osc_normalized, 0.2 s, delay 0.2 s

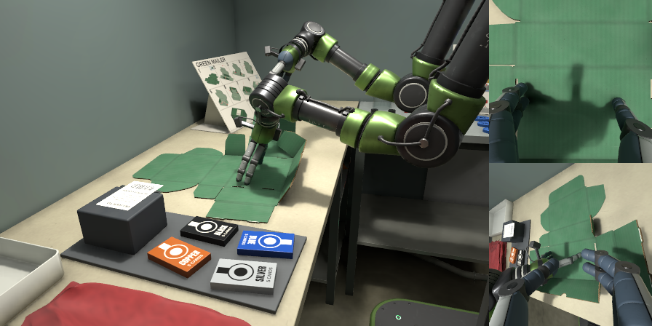R 577 -111 196, 42 45 -79, 7 -88 -47, 34, tips 0 -26 145, 12 25 147, -12 25 147. L 587 27 19, 32 3 -95, 0 -100 -3, 126, tips 0 73 146, 12 -72 147, -12 -71 147. Base. Camera 294 880 393, 32 -87 -37, -94 -33 -4

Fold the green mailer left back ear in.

[0.002, 0.063, -0.085, -0.104, -0.011, 0.000, -0.53, 0.000, -0.106, 0.001, 0.000, 0.110, 0.001, 0.000, 0.106, -0.005, 0.048, 0.066, 0.089, -0.078, 0.003, 0.003, -0.52, 0.000, -0.036, -0.005, 0.000, 0.044, -0.004, 0.000, 0.034, -0.005, 0.000, 0.000, 0.000]
